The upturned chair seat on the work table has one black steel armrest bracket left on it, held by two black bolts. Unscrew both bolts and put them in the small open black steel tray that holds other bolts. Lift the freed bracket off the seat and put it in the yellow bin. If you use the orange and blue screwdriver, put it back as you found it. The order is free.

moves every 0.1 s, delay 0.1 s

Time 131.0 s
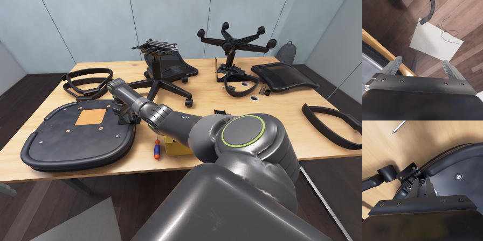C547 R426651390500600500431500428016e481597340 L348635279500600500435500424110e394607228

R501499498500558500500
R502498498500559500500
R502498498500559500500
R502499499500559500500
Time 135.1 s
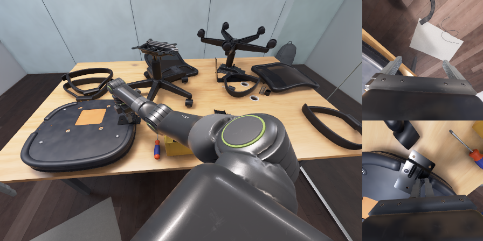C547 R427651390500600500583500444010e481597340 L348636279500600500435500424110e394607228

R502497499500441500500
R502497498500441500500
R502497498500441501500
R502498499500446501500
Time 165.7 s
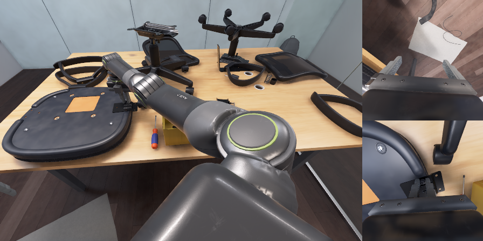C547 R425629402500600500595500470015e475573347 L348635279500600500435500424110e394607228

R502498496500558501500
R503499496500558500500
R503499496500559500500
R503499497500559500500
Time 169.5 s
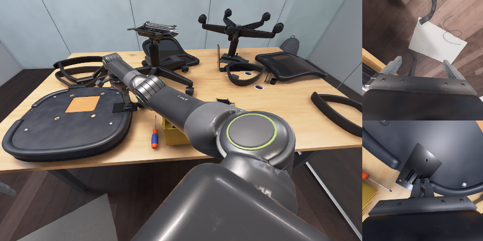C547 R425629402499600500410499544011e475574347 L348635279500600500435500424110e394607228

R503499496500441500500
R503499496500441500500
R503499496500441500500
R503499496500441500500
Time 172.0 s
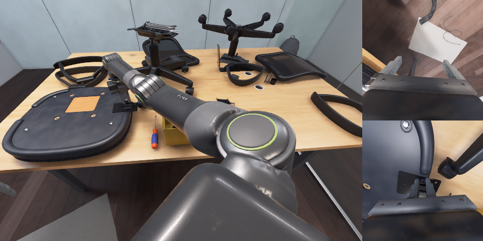C547 R425629402500600500587500549016e475573347 L348635279500600500435500424110e394607228

R503497497500550500500
R503497496500558500500
R503498496500559500500
R502499496500559500500
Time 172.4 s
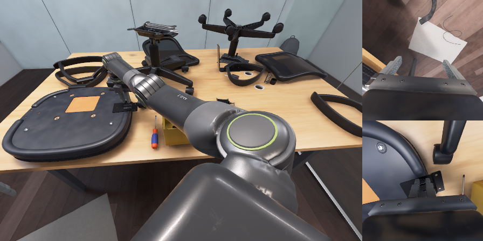C547 R425628402500600500595500470016e475573347 L348635279500600500435500424110e394607228

R502499496500559500500
R503499496500559500500
R503498497500559500500
R503498497500558500500
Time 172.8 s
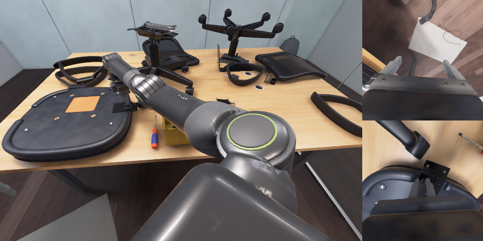C547 R425629402500600500536500407016e475573347 L348635279500600500435500424110e394607228

R503498496500558500500
R503499496500559500500
R502499497500559500500
R502498496500559500500
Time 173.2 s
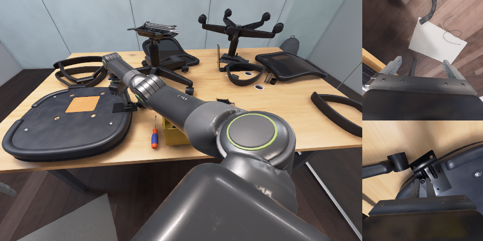C547 R425629402500600500450500413016e475572347 L348635279500600500435500424110e394607228

R503498496500559500500
R503499496500559500500
R503498497500559500500
R503498496500559501500
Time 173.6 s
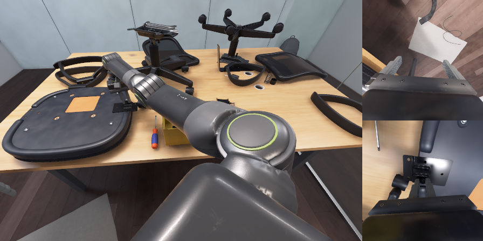C547 R425629402500600500401500485016e474572347 L348635279500600500435500424110e394607228

R503498496500558501500
R503500497500558500500
R502498497500559500500
R502498496500559500500
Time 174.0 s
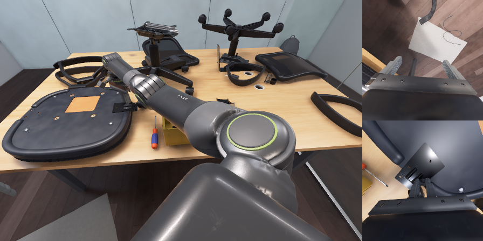C547 R425628402500600500426500568016e475573347 L348635279500600500435500424110e394607228

R503499497500559500500
R503498497500559500500
R503499497500559500500
R502499497501558500500
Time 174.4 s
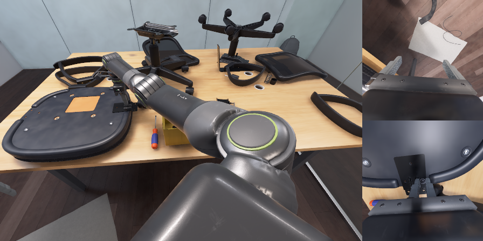C547 R425629402500600499507501600016e474572347 L348635279500600500435500424110e394607228

R502499496501554500484
R503500496500534500500
R503499496500512501500
hold
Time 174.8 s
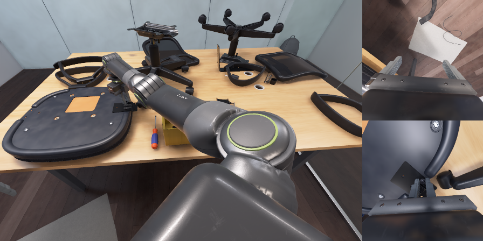C547 R425629402500600500556500583015e475573347 L348635279500600500435500424110e394607228

R503500497500500500500
hold
hold
hold
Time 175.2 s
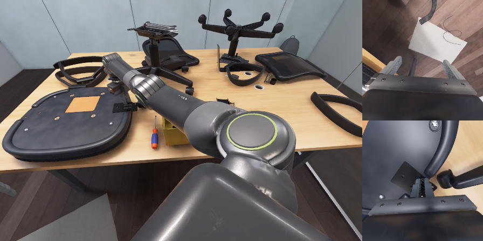C547 R425629402500600500556500583010e475573347 L348635279500600500435500424110e394607228

R503499497500475500500
R503499497500450500500
R503499497500442500500
R502499496500442500500
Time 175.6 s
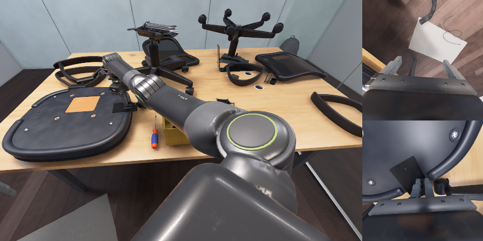C547 R425629402500600500500500600010e475573347 L348635279500600500435500424110e394607228

R502499496500441500500
R502499496500441500500
R503499496500441500500
R503499496500441500500
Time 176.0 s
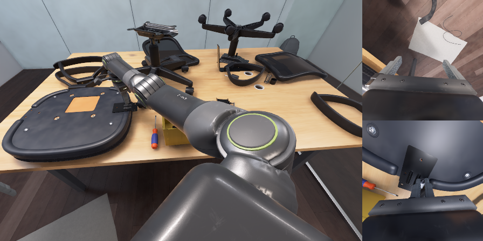C547 R425629402500600500422500563010e475573347 L348635279500600500435500424110e394607228

R503499496500441500500
R503499496500441500500
R503499496500441500500
R503499496500442500500
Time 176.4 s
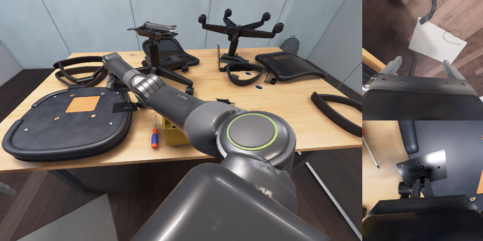C547 R425629402500600500402500478010e475572347 L348635279500600500435500424110e394607228

R503499496500442500500
R503499496501441500500
R503499496501441500500
R503499496500441500500
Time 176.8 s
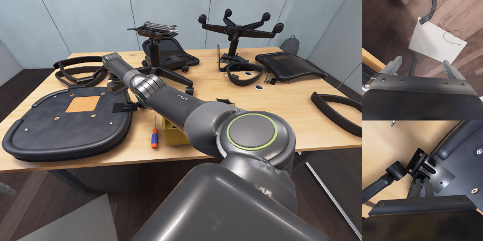C547 R425628402499600500456500410010e475573347 L348635279500600500435500424110e394607228

R503499496500441499500
R503499496501441500500
R503499496501441500500
R503499496500441500500
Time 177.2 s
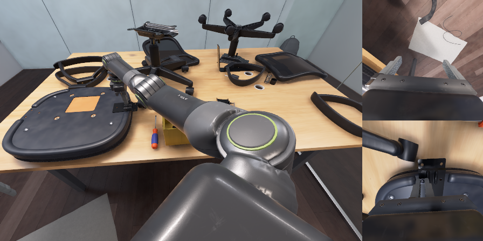C547 R425628402500600500543500410010e475573347 L348635279500600500435500424110e394607228

R503499497500442500500
R503499497500442500500
R503499497501441500500
R503499497501441500510
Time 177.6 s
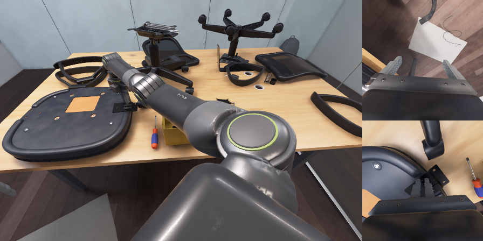C547 R425628402500600500597500476010e475572347 L348635279500600500435500424110e394607228

R503499497500441500505
R503499497500445500500
R503499497500466500500
R503499497500488500500
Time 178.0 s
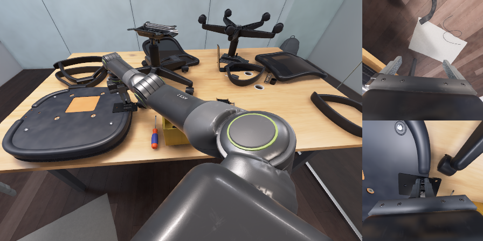C547 R425628402500600500588500548015e474572347 L348635279500600500435500424110e394607228

hold
hold
hold
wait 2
R503498497501525500500
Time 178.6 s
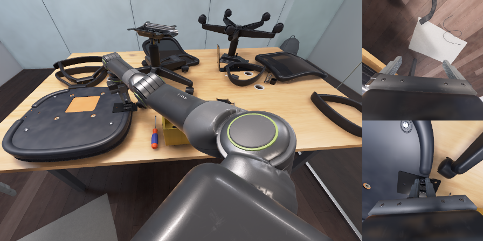C547 R425628402500600499587500549015e474572347 L348635279500600500435500424110e394607228

R503498497501550500500
R502498496500558501500
R502498496500559501500
R503498497500559500500
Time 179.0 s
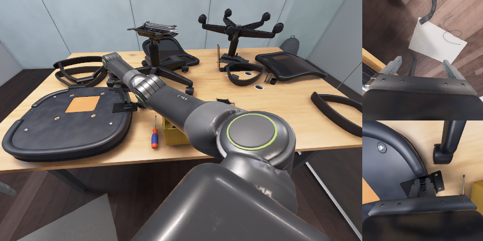C547 R425628402500600500595500470015e475573347 L348635279500600500435500424110e394607228

R503499497500559500500
R502499496500559500500
R503499496500558500500
R503498496500558500500
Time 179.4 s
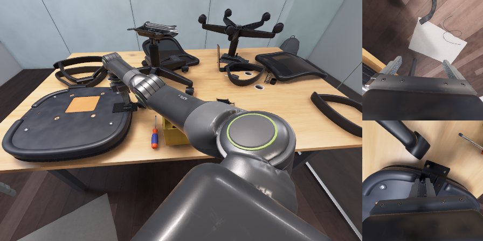C547 R425628402500600500537500407015e475573347 L348635279500600500435500424110e394607228

R503498496500559500500
R502498497500559500500
R502499497500559500500
R503498496500559501500
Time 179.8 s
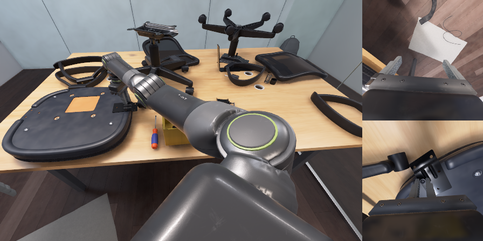C547 R425628402500600500450500413015e474572347 L348635279500600500435500424110e394607228

R503498496500559501500
R503499497500559500500
R502498497500558500500
R502499496500558500500
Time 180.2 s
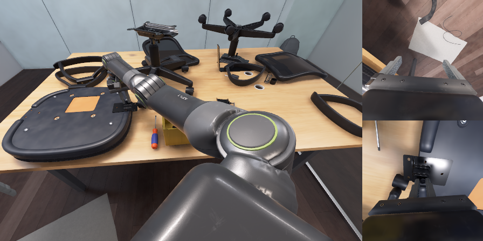C547 R425628402500600500401500485015e475572347 L348635279500600500435500424110e394607228

R503499496500559500500
R503498496500559501500
R503498497500559501500
R503499497500559500500
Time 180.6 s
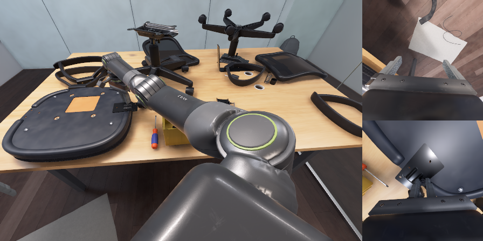C547 R425628402500600500426500568015e475573347 L348635279500600500435500424110e394607228

R502498497500559500500
R502499496500558500500
R503498496500558500500
R503499497500559500500
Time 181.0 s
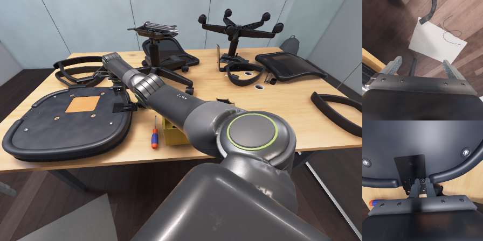C547 R425628402500600500506500600015e475572347 L348635279500600500435500424110e394607228

R503500497500555500485
R503499496501534500500
R503499496501512500500
hold
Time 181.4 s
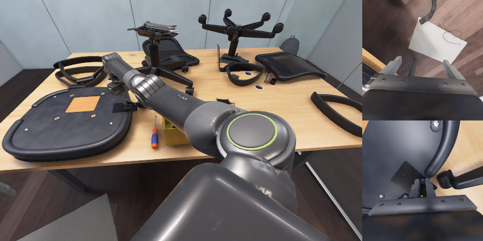C547 R425628402500600500556500583015e475574347 L348635279500600500435500424110e394607228

hold
hold
hold
hold
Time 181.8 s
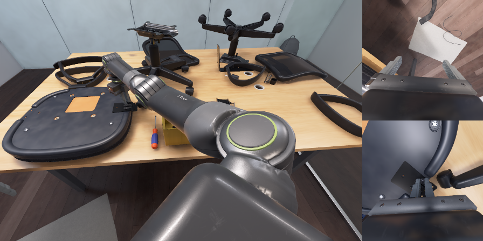C547 R425628402500600500556500583010e475573347 L348635279500600500435500424110e394607228

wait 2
R502499497500475500500
R502499497500450500500
R502499497500442500500
R502499497500442500500
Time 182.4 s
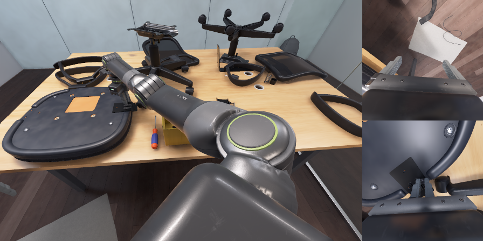C547 R425628402500600500511500599010e474572347 L348635279500600500435500424110e394607228

R502499496500441500500
R502499496500441500500
R503499496500441500500
R503499496500441500500
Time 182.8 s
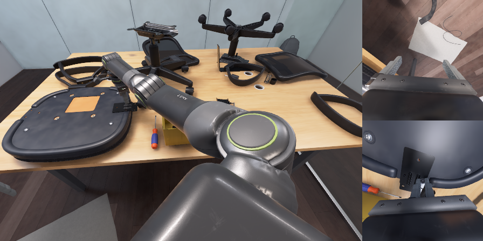C547 R425628402500600500430500571010e475573347 L348635279500600500435500424110e394607228

R503499496500441500500
R503499496500441500500
R503499496500441500500
R503499496500442500500
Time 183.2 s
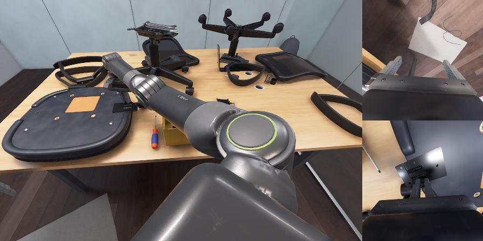C547 R425628402500600500401500489010e475573347 L348635279500600500435500424110e394607228

R503499496500442500500
R503499496500441500500
R503499496500441500500
R503499496500441499500
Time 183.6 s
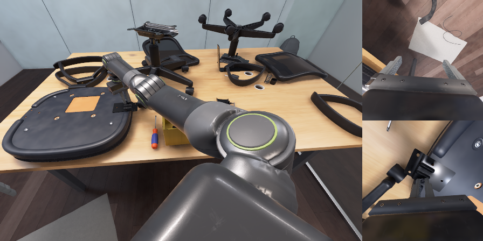C547 R425628402499600500446500416010e475573347 L348635279500600500435500424110e394607228

R503499496500441500500
R504499496500441500500
R504499496501441500500
R504499496501442500500
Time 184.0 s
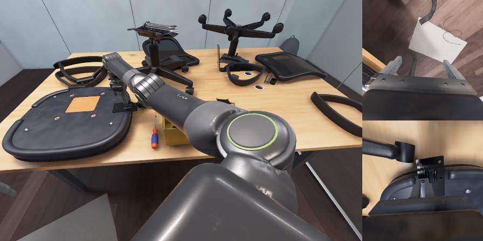C547 R425628402500600500532500405010e475574347 L348635279500600500435500424110e394607228

R503499497500442500500
R503499497500441499500
R503499497501441500500
R503499497500441500510
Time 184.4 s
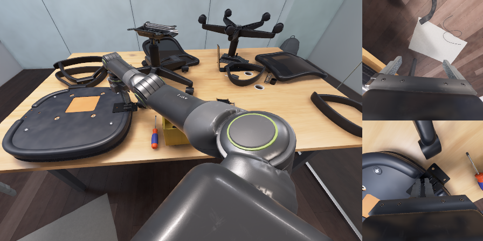C547 R425628402500600500594500466010e475573347 L348635279500600500435500424110e394607228

R503499497500442500505
R503499497501446500500
R503499497500466500500
R502499497500488500500
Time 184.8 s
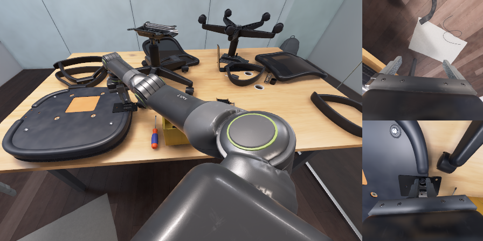C547 R425629402500600500589500545020e474572347 L348635279500600500435500424110e394607228

R503497497
hold
hold
hold
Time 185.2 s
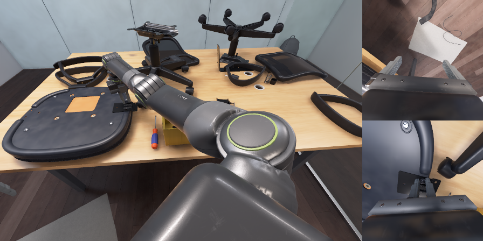C547 R425628402500600500587500549015e475572347 L348635279500600500435500424110e394607228

hold
hold
R502498496500524501500
R502498496500549501500
R503498497500558500500
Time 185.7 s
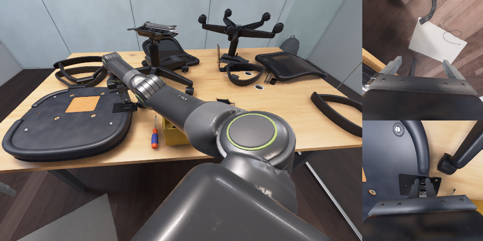C547 R425628402499600500599501515015e475574347 L348635279500600500435500424110e394607228

R503498497500559500500
R503498497500559500500
R503499497500559500500
R502498497500559500500
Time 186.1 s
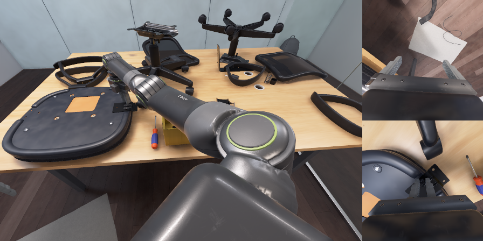C547 R425628402500600500573500432015e475573347 L348635279500600500435500424110e394607228

R502499496500559500500
R503499496500559500500
R503499496500559500500
R503498497500559500500
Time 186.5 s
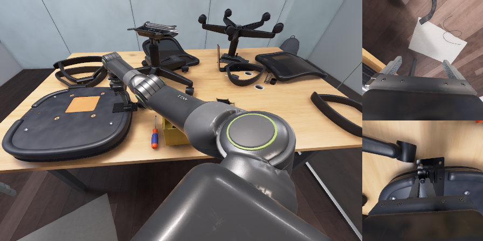C547 R425628402500600500492500400015e475573347 L348635279500600500435500424110e394607228

R502498496500558500500
R502498496500558501500
R503499496500559501500
R504499497500559500500
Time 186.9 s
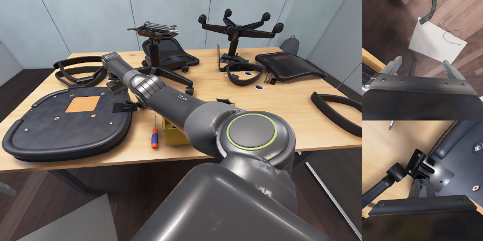C547 R425628402500600500417500444015e475574347 L348635279500600500435500424110e394607228

R503498497500559500500
R502498497500559500500
R502499496500558500500
R502498496500558501500
